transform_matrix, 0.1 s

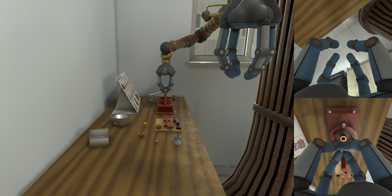R 459 -407 149, 0 0 -100, -58 82 1, 11, tips 0 -16 177, 14 -4 177, -2 14 177, -15 2 176. L 414 416 367, 0 0 -100, 0 -100 0, 36, tips 0 28 179, 27 0 179, 0 -27 179, -27 0 179. Base. Camera 703 892 420, -9 -97 -24, -100 9 0
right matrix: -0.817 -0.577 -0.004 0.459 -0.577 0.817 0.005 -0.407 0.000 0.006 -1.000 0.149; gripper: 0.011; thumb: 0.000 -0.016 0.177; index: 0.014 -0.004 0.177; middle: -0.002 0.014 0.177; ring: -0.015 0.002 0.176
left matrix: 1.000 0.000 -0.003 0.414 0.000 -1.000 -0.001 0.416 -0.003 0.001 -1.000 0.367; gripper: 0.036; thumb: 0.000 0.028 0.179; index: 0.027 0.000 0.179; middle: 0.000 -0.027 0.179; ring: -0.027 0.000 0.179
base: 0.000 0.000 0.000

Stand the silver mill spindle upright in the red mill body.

right matrix: -0.817 -0.576 0.001 0.459 -0.576 0.817 0.003 -0.407 -0.002 0.002 -1.000 0.130; gripper: 0.000; thumb: 0.000 -0.001 0.167; index: -0.008 0.012 0.162; middle: 0.007 -0.012 0.159; ring: 0.004 -0.013 0.163
left matrix: 1.000 0.000 -0.002 0.413 0.000 -1.000 -0.001 0.416 -0.002 0.001 -1.000 0.367; gripper: 0.035; thumb: 0.000 0.027 0.179
